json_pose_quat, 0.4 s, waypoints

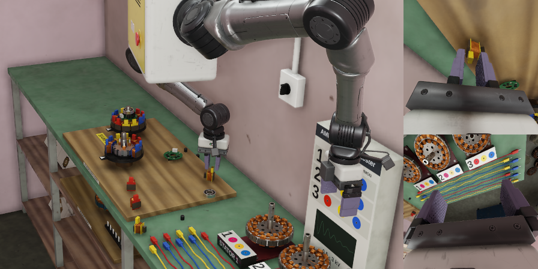R 301 -447 1135, 0 0 -100, 0 -100 0, 94. L 203 249 878, 0 1 -100, -91 41 1, 22. Base. Camera -350 -1648 1893, 24 88 -42, 97 -24 4
{"right": {"position": [0.301, -0.447, 1.135], "rotation": [0.000, -1.000, 0.000, 0.000], "gripper": 0.094}, "left": {"position": [0.203, 0.249, 0.878], "rotation": [0.001, -0.545, 0.838, 0.004], "gripper": 0.022}, "base": [0.000, 0.000, 0.000]}

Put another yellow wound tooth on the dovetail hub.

{"left": {"position": [0.203, 0.250, 0.865], "gripper": 0.000}}
